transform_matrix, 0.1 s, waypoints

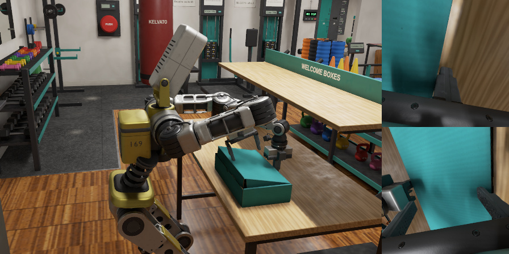R 398 -18 152, 34 0 -94, -94 0 -34, 110. L 539 -34 52, 0 0 -100, 100 -2 0, 0. Base. Camera -178 -1321 750, 23 91 -33, 97 -24 2
right matrix: -0.005 -0.940 0.341 0.398 -1.000 0.004 -0.002 -0.018 0.001 -0.341 -0.940 0.152; gripper: 0.110
left matrix: 0.022 1.000 -0.002 0.539 1.000 -0.022 0.001 -0.034 0.001 -0.002 -1.000 0.052; gripper: 0.000
base: 0.000 0.000 0.000

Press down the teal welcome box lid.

right matrix: -0.004 -0.935 0.354 0.396 -1.000 0.004 -0.002 -0.018 0.001 -0.354 -0.935 0.128
left matrix: 0.023 1.000 -0.002 0.539 1.000 -0.023 0.001 -0.035 0.001 -0.002 -1.000 0.051
